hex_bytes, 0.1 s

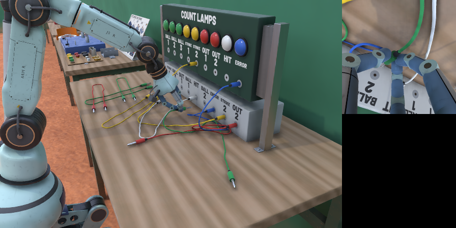R 11 428 948, 39 91 16, -48 5 88, 5, tips 0 -21 145, 1 2 145, -8 1 147. Base. Camera 473, -1 43 90, 100 3 0

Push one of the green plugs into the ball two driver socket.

7858068378007CF7F4C5A800800800800800800800800800800800800
